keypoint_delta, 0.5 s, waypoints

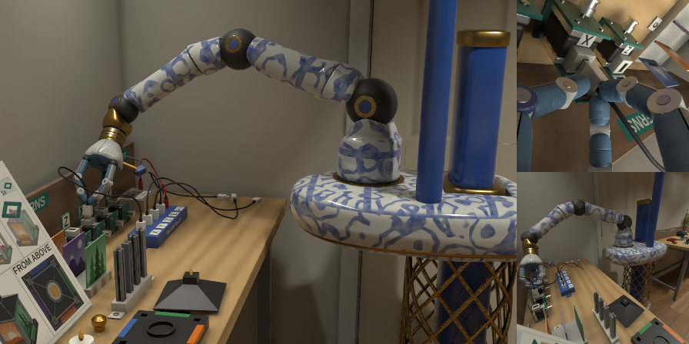R -386 407 1351, -22 73 -65, -5 -67 -74, 8, tips 0 -21 147, 7 1 144, -8 1 144. Base. Camera 510, 0 25 97, 100 0 0

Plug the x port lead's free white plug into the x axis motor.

R500505500500498497500504504i486499493m513499493 B500500500
